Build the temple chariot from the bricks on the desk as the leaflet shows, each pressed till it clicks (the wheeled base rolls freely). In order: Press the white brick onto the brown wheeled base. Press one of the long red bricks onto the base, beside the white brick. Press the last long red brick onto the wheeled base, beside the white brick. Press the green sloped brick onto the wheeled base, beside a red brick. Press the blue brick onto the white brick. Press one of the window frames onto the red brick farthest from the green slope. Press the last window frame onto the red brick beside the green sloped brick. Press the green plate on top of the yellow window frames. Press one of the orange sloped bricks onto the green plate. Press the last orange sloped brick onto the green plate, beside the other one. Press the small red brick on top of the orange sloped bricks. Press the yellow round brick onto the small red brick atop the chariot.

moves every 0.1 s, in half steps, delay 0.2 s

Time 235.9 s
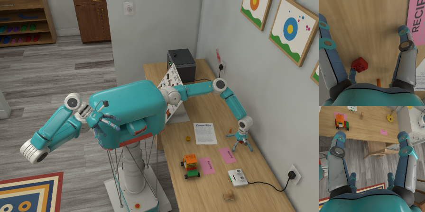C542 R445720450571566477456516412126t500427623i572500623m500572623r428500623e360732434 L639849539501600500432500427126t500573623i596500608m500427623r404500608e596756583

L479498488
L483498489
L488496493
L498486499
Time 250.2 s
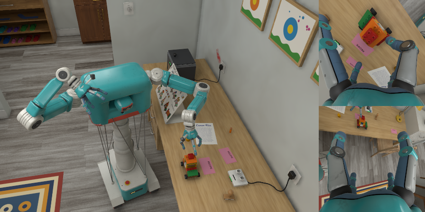C542 R422720501571566477456517412126t500427623i572500623m500572623r428500623e337732485 L551809504516594470402511482079t500546623i596500609m500454623r409500613e570765582

L498528607487506480500
L501540607507506491500r497500497
L504548602523504503500r497500497
L505554595536504515500r497500497
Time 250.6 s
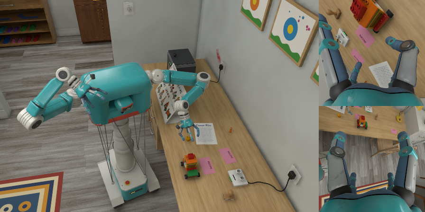C542 R421720502571566477456517412126t500427623i572500623m500572623r428500623e337732485 L551814526529583453404524484079t500546623i596500608m500454623r407500611e576764609

L505560585544506524500
L507564573548506530500
L507564563547504531500
L504560544534502524500
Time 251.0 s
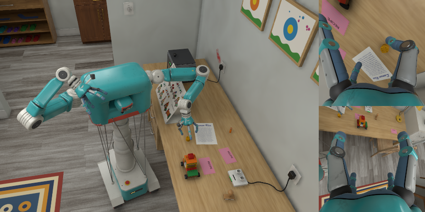C542 R421720502571566477456516412126t500427623i572500623m500572623r428500623e337732485 L552827547516596478401515493079t500546623i596500609m500454623r407500611e575758621

L503554525519502515500
L500534513509502507500
hold
hold
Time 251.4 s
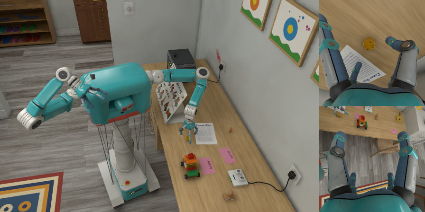C542 R422720501571566477456516412126t500427623i572500623m500572623r428500623e337732485 L553840556500600499400500497079t500546623i596500609m500454623r407500611e575762621

L500498500
Lt500497500m500503500r497500497
L502508494t500489500m500511500
L503520487500498497500t500488500m500512500
